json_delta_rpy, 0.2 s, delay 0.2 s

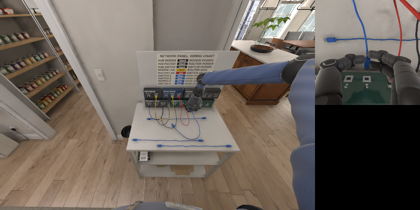R 856 -332 84, 8 2 -100, 3 100 2, 6, tips 0 -17 158, 15 9 160, -15 15 160. Base. Head 0 42. Camera 143 -8 811, 74 0 -67, 0 -100 0

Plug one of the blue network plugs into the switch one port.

{"arm": {"position": {"x": 0.9, "y": 0.2, "z": -0.5}, "grip": 0.00}}
